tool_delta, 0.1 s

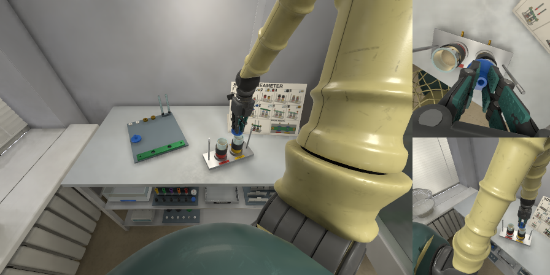R 147 507 570, -2 100 0, 93 2 36, 15. Head -39 45. Camera 705, 0 71 70, 100 0 0

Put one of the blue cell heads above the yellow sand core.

R495509510499500500485 E501500
